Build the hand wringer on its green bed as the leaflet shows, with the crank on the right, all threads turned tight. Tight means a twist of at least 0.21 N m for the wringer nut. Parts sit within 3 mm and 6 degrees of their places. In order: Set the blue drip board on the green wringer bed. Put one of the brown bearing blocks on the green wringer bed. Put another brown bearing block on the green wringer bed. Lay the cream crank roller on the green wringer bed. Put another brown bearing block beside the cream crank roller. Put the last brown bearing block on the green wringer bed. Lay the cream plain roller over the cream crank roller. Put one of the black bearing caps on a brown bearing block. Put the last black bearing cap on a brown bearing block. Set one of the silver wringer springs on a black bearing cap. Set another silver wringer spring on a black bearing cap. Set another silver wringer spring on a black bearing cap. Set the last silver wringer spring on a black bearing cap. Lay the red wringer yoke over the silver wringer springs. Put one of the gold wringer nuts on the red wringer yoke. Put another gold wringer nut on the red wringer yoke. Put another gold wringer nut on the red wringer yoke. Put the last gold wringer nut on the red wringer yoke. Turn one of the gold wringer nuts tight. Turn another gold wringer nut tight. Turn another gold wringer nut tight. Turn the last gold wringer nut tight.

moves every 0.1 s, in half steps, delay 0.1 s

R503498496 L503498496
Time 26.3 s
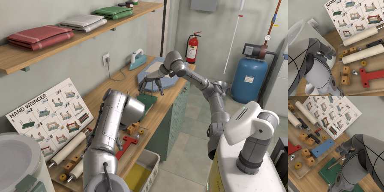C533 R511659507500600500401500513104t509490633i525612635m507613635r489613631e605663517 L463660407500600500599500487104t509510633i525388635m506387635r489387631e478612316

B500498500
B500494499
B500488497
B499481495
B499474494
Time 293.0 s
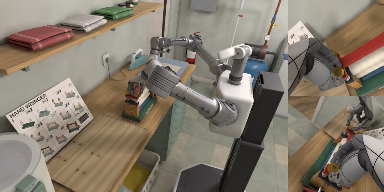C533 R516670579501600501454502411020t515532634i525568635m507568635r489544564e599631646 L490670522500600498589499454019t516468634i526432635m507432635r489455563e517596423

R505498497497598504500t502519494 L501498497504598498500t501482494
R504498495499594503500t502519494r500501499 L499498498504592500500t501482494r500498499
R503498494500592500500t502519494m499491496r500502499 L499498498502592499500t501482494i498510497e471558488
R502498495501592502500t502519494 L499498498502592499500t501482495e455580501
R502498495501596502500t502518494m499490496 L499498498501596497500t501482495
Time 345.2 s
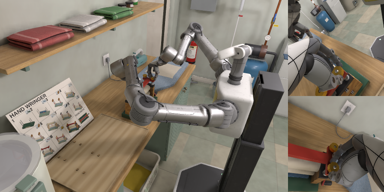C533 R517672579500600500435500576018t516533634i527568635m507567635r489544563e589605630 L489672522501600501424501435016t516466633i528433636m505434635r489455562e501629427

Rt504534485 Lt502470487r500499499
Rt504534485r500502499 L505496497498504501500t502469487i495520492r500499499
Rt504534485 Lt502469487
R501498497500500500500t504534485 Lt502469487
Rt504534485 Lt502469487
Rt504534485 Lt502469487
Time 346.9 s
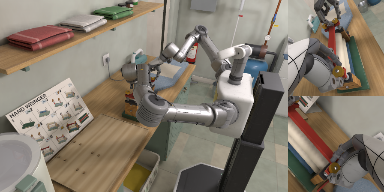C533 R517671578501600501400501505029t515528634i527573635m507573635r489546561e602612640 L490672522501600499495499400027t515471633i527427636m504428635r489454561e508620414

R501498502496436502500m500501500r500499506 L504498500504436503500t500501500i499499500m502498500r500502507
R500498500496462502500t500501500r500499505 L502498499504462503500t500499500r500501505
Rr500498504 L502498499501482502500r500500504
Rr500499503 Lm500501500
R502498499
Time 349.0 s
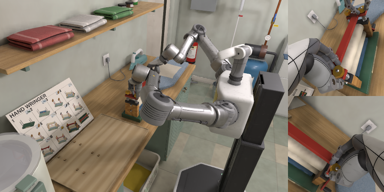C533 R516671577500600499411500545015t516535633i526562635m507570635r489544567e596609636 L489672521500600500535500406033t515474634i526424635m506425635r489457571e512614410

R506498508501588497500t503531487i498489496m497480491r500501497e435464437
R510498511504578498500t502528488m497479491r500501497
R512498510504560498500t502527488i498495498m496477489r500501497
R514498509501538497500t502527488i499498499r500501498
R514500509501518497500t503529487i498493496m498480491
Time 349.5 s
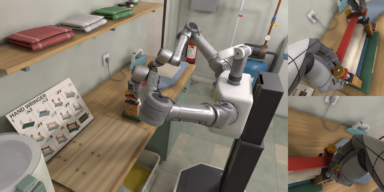C533 R515671577499600500459499591011t516537633i525556633m507572636r489545562e581602623 L489672521500600500535500406033t515474634i526424635m506425635r489457571e512614410

Rt503531487i498491496m501478491r500502499
Rt503530487
R506498503500500500500t503530487
Rt503530486
Rt503530486
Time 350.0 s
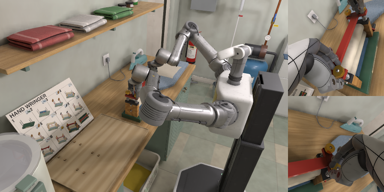C533 R515671577499600501466499594009t517538633i525555633m507573637r489547560e579602621 L489672521500600500535500406033t515474634i526424635m506425635r489457571e512614410

Rt503530486
Rt503530486
R503498501500500500500t503530486m499477490
Rt503530486
R505498502t503528488m498476490
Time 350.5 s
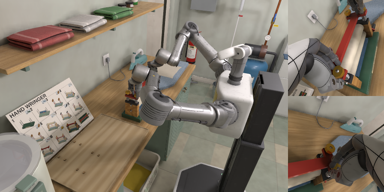C533 R514671577498600501467498594007t517540632i525554632m507573637r489547560e578602620 L490672521500600500535500406033t515474634i526424635m506425635r489457571e512614410

Rt502525489
Rt502524489m498477490 Lt500501500i500499500m500499500
R512500505t502510496i500499499m501489496 Lt499505500i500496500m500495500
R519500510498502496500t499497500i501505502m501500500 L505498502500502500500t499506500i500495500m500494500
R520500512497502495500t499496500i501506502m501500500
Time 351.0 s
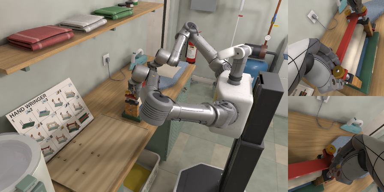C533 R514671576498600502466498594002t518543632i523549630m506573637r489547560e578601620 L489672521500600500535500406035t514475634i526423635m507424635r489457571e512614410

Rt499496500i501505502m501500500 L505496502500500500500
R516490510498498496500i501505501m501500499 L506484503
R515472510t500499499i501505501m501500499 L506466503
R514468509499488498500t499496500i501508501m500504499r500499501 L505460504501490502500
R510474506499474498500t498490501i499516502m500506499r500498505 L504468503501476502500
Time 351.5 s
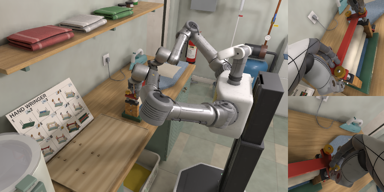C533 R515669577500600500467500594013t517537632i526558633m508575637r489547560e580600621 L489669521501600500535500406044t514480634i526419635m507419635r489457571e513613410

R503484501500464500500t498488502i500518503m499506499r500497507 L501480502498464501500
R496490500500460500500i500514502m499502499r500497507 L494486501499460498500
R496492500500460500500t499495501i500506501m500499500r500499506 L493490504500460500500
R498490501498460501500m500498500 L496488505500462500500
R501490502498460501500m500497500 L497488504498462501500e498482526
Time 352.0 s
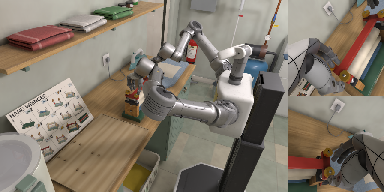C533 R516664578500600501441500580038t514525634i526577635m507581635r489543569e587602627 L489664522501600500560500420044t514480634i526419635m507419635r489457571e514610412

R499490503498458501500r500500501 L497488504498462501500e497480529
R497492504500458500500 L496490505499462503500e496482531
R497494504500460500500 L493492504501462502500
R496494502498460501500 L493494504500460500500
R496494502498460501500e529512521 L493494504500460500500
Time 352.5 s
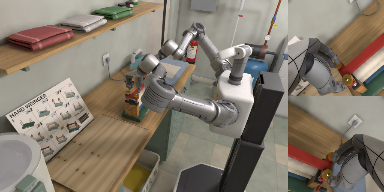C533 R515662579501600501416500554038t514524634i526577635m507578635r489544571e594606634 L487661523500600501584500445044t514480634i526419635m507419635r489457571e513605418

R497492504498460501500 L494494505498462501500
R496492502498460501500 L493494504498462501500
R496494502498460501500 L493494504498460501500
R496496502498460501500 L494494505498462501500
R496494502500460500500 L493494504498462501500
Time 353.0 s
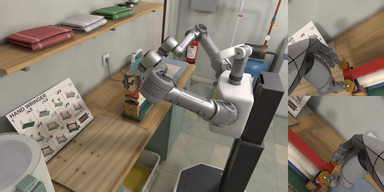C533 R513661579500600500402500520038t514524634i526577635m507578635r489544571e602609639 L484660524500600500598500478044t514480634i526419635m507419635r489457571e512601428

R495494503500460500500 L493496504500462500500e499484546
R496494500498460501500 L493496504500460500500e502482546
R496496502498460501500 L493496504498460501500
R496496502500460500500 L492496502498462501500
R495494503500460500500 L492498502498462501500
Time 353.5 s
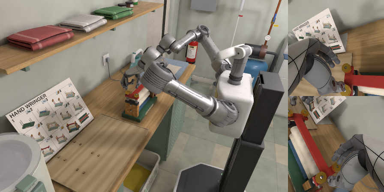C533 R512660580500600500401500484038t514524634i526577635m507578635r489544571e606612642 L482659526500600500599500513044t514480634i526419635m507419635r489457571e513597439

R496496500500460500500 L492500502500462500500
R496496500498460501500 L491498505501462502500
R496496500498460501500e488506499 L491498505501460502500
R495496503500460500500 L491500505498460501500
R494496501500460500500 L492502502498462501500e502498551
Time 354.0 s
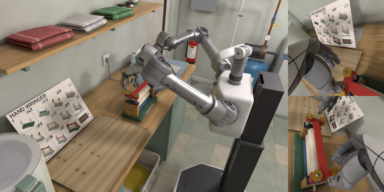C533 R510660581500600500414500450038t514524634i526577635m507578635r489544571e606614643 L479659527500600501588500547044t514480634i526419635m507419635r489457571e513596450

R496498500499460498500 L490504503500462500500e514486552
R496496500500460500500 L492506502500462500500e516484552
R496496500500460500500 L494506501500462500500e514488553
R494496501500460500500 L496508500500468500500e513492545
R494498501502460499500 L497506499500478500500e511494535
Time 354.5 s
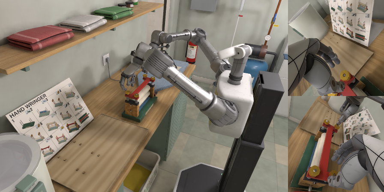C533 R508659582500600500437500422038t514524634i526577635m507578635r489544571e600618642 L477661528500600500567500574044t514480634i526419635m507419635r489457571e516593462

R496498500502460499500 L501504497498488501500
R495498498500460500500
R494498501500460500500
R494498501500460500500
R496500500502460499500
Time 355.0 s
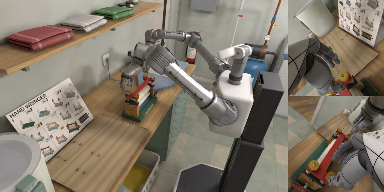C533 R507659583500600500469500405038t514524634i526577635m507578635r489544571e591623640 L476662529500600500559500581044t514480634i526419635m507419635r489457571e518591466

R493500499502460499500
R493500499502460499500e454506472
R494500501501460497500
R496500500502460499500
R496502500500460500500
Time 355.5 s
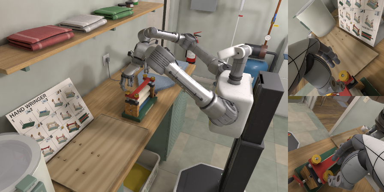C533 R505660584500600500505500400038t514524634i526577635m507578635r489544571e581625635 L476662529500600500559501581044t514480634i526419635m507419635r489457571e518591466

R494502501500460500500
R494504501502460499500
R495506498502462499500
R496508497502462499500
R499506498502468499500e468504469
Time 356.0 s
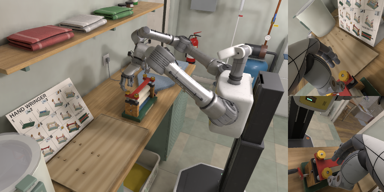C533 R503661585500600499540499408038t514524634i526577635m507578635r489544571e570629628 L476662529500600500559501581044t514480634i526419635m507419635r489457571e518591466

R501504497502476499500
R504502498502486499500
hold
R502498499
hold
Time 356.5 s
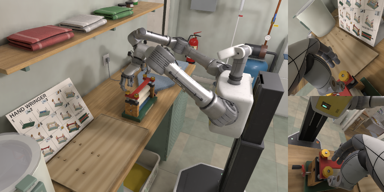C533 R503662585501600500556500417038t514524634i526577635m507578635r489544571e566629624 L476662528500600500559500581044t514480634i526419635m507419635r489457571e518591466

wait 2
R503506496t500501500i500498500m500498500 L501506497t500498500i500502500m500502500
R504514498501500502500t500503500 L501514497502500499500t501495500i500505500m500505500
R502522499t501510498i500495499m500495498r500500498 L501522497
R502526499t500501500i500499500m500499500r500500501 L502526499i500501500m500501500
R501526497i500501500r500500501 L502528499t501487498i499506499m500505499r500500498
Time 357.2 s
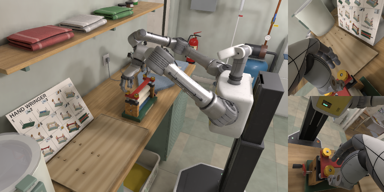C533 R503665585500600500556500417032t515527634i526575635m507575635r489544571e566631625 L476665528500600500559500581036t514476634i526423635m506423635r489457571e517592466

R504524498 L504526498t500499500i500501500m500501500r500500501
R504516498 L503516496t500494499i500505499m500504499r500500499
Lt499505501i501498501m500499501r500500501
hold
Lt499505501m500498501
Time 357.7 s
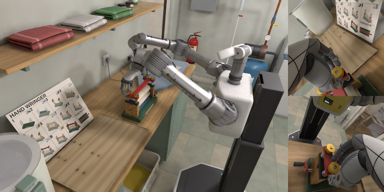C533 R503670585500600500556500417033t515526634i526576635m507575635r489544571e567634626 L476670528500600500559500581029t515472634i526426635m506426635r489457571e516594467

Rt500501500i500499500m500498500 Lt500499500i500502500m500501500
Rt501504500i500495500m500495500 Lt501494500i500506500m500505500
Rt501507500i500492500m500492500 Lt502491500i500509500m500509500
R503498496500502500500t502510500i500490500m500490500 Lt502490500m500510500
R503498496500504500500t501508501i500495500m500499500 L502498499500502500500t500501500i500507500m500505500
R502498499500506500500t500502499i499499499m500498498 L502500499500506500500t500496498i499504498m500502498
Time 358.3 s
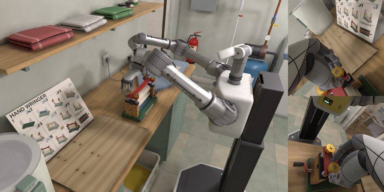C533 R503670585500600500556500417022t515531634i526570636m507569636r489544571e567634626 L476670528500600500559500581021t515469635i526432636m507431636r489457571e516594467

R502500499500512500500t501509497i499497498m500495497r500500497 L502500499500512500500t501488496i498506497m500505496r500500497
R502500499500526500500t501514495i499494498m500492497e515496512 L504500498500528500500t502480494i498508497m500507496e498498483
R502498499500544500500t500510497i499495499m500494498r500500497 L504498498500546500500t502480494i498509497m500508497r500500497
R504496498501570502500t501512497i499493499m499493498r500500497 L503496496501570502500t502482495r500500497
R504498498501592502500t501513496i498492498m499492497r500500497e574484554 L503498496503590501500t501482495r500500497
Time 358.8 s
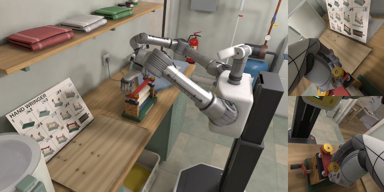C533 R503670585501600501539500408020t516533634i526569635m507569635r489544569e571633629 L476670529500600500573500568020t516468634i526433636m507432635r489457568e515594462

R504498498499602503500t501516495i498491497m500491497r500500497 L503498496502600499500t501482495r500500497e488514400
R504496498499604503500t501517495i498491497r500500497 L502498495502604499500t501482495r500499497
R504496498499604503500t501517495r500501497 L502498495503604501500t501482495i499510497r500499497
R504498498499604503500t501517495r500501497 L502498495503604501500t501482495r500499497e494538399
R504498498497604504500t501517494r500501497 L500498496502604499500t501482495
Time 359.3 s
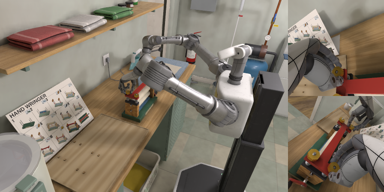C533 R503670585501600502455502411019t516532634i526569635m507567635r489544564e591626641 L477670528500600500599500488020t515468634i526433635m507432635r489456563e512598438

R504496498497604504500t501517495r500501498 L500498496502604499500t501482495r500499498
R503498496499600503500t501517495 L500498496502600499500t501483495
R502498495501596502500t501517495r499502499 L500498496504596500500t501483494r500499499e496526466
R502496495501594502500t501517495 L498498496504594498500t501483495r500499499e484542482
R502496495501594502500t501517495 L498498496502594499500t501483495e461582495
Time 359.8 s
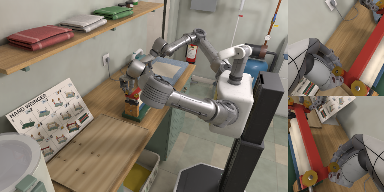C533 R503670585501600500402501480019t516532634i526568635m507567635r489546561e600618642 L477670528500600499552499415019t516468634i526433636m507431635r489454561e512605421

R502498495501598502500t501517495 L498498496502596499500t501482495
R502498495503600501500t501517494e431470450 L498498496502600499500t501482495
R502496495503602501500t501517494 L499496498501604497500t501483495
R499496494503604501500t501517494 L499498498501604497500t501483495
R499496494502606499500t501517495e419472423 L500498500501604497500t501483495m499509496
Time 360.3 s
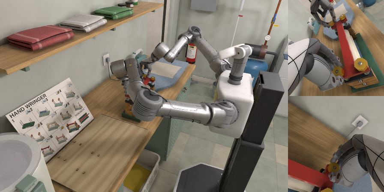C533 R503670585500600499421501562019t516533634i526569635m507567635r488547560e587611633 L476670528499600500469500405019t516468634i526432636m507431635r489454560e503623426

R499496494502604499500t501517495e427460412 L500496500499604498500t501483495
R499496494504588498500t501517495e446446411 L500498500497590499500t501483495
R500496496504564498500t501517495e465448424 L500498500497566499500t501483495e494506587
R500494496502538499500t501517495m500493497 L502496499497538499500t501484495
Rt501517495 Lt501484495
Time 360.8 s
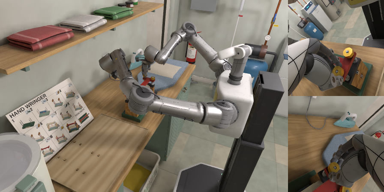C533 R503671585500600500490500599019t516533634i526568635m507568635r488547560e573600614 L476670528500600501410500457019t516467634i526432636m506431635r489454560e498631448

Rt500516495m500492497 Lt501484495
Rt500516495 L502496499500500500500t501484495
R502498499t500516495 Lt501484495
Rt500516495 Lt501484495
Rt500517495 Lt500484495
Rt500517495 Lt500484495
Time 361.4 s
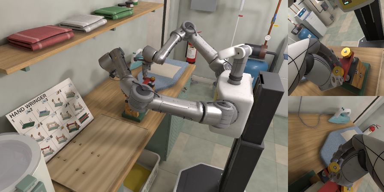C533 R503671585500600500497500600019t516533634i526569635m507568635r488547560e572599613 L476670528500600501407500463019t516467634i526432636m506431635r489454560e498630451

Rt500517495 Lt500484495
R501498497500496500500t500509498i499495499m500496499 L502498499500496500500t500491497i499506498m500505498
R501498497500486500500t500501500i500499500m500499500 L502498499500486500500t500499500i500501500m500501500
R499498498500468500500t500499500i500501500m500501500 L502498499500468500500t500501500i500499500m500499500
R500498500500446500500 L502498499500444500500
R502498499500422500500t500499500i500501500m500501500 L502498499499422498500t500501500i500499500m500499500e511482426
R504498498498406501500i500502500 L504498498500404500500i500499500
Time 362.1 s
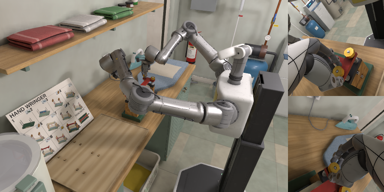C533 R503670585501600500475500597023t515531634i526570635m507570636r488547560e575600617 L476670528499600500417500444023t515469634i527430636m506430636r489454560e498630444

R504498500498398501500t500497499i500504500m500503499e568528573 L505496497502396499500t499504500i499496500m500496500
R505498502498394501500i500503500 L505496497503392501500i499497499
R505498502498394501500m500503499 L504498498503394501500r500501502e538444435
R504498503498398501500r500499501 L504498500504398500500r500501505
R502498504496402502500t500500501r500498505e556528543 L505498502504402500500r500503507
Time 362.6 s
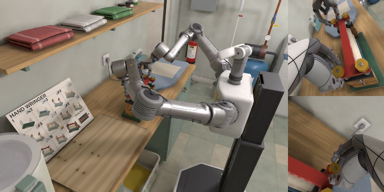C533 R503670584501600501409501542029t515528633i526573635m507573635r488547560e592607634 L476670528500600498492498400031t515473634i526426635m506426636r489454560e505619423

R502498504496402502500t500500501r501497507 L504498500503402501500r500502507
R502498504496402502500i500501500r501497507 L504498500503402501500r500501506
R499498503496404502500r501499506 L504498500501402502500m501500500r500500504
R498498501498404501500r500500504e479546511 L503500501501402502500e496474552
R500498500497400499500t500499500 L501500502500398500500r500500501
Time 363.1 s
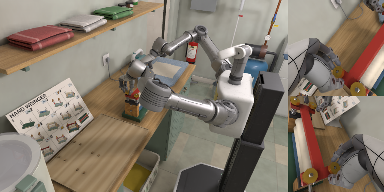C533 R503670585500600501410501457030t515528634i526574635m507574635r489543569e602613641 L477670528501600500571499429031t515473634i526425635m506426636r489456570e511607422

R503500501497396499500 L501500502500394500500
R502498499497394499500 L501498502498392501500e499464606
R501498497499392498500 L502498499498392501500
R502496495498392496500 L502496499496392502500
R502498495500394496500e398530438 L501498497496394500500e509486617
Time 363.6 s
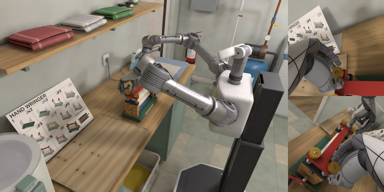C533 R503670586499600501479500402031t515527634i526574635m507574635r489544571e587626639 L476670529501600502599499514031t515473634i526425635m507426636r489456571e511599443

R502498495501412497500 L502498499496412500500
R502498495501438497500 L504498498498438501500
R503496494501466497500 L505496497498466501500
L504496495498486501500
L504498498
